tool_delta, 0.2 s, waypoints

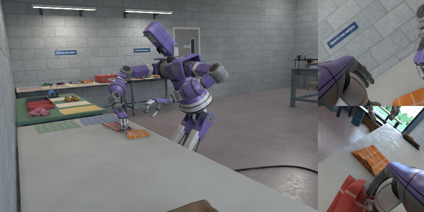R -249 443 1654, 0 100 -1, 51 -1 -86, 8, tips 16 38 122, 21 59 124, 4 63 124, -12 61 122. L -76 324 1542, -57 76 -31, 67 64 37, 41, tips 15 -19 125, 21 -75 126, 4 -75 125, -13 -75 122. Base. Camera 1257, -1 18 98, 100 5 0

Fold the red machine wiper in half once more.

R501497502500500500492t504525488i499485495m501492498r500499500 L500500500500500500501t500500500m500500500r500501500 B500500500
